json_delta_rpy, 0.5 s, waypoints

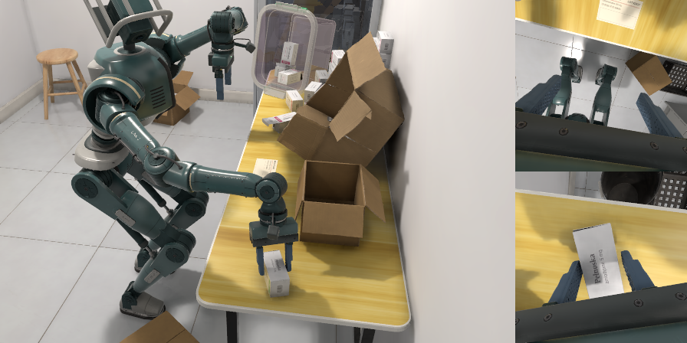R 580 -580 48, 10 -28 -96, -94 -35 0, 57. L 349 -46 279, 0 0 -100, 0 -100 0, 110. Camera 646 -1393 873, -11 83 -55, 99 14 1

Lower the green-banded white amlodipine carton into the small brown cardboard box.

{"right": {"position": {"x": 0.1, "y": 0.1, "z": 0.1}, "grip": 0.44}, "left": {"position": {"x": 0.1, "y": 0.0, "z": 0.0}}}
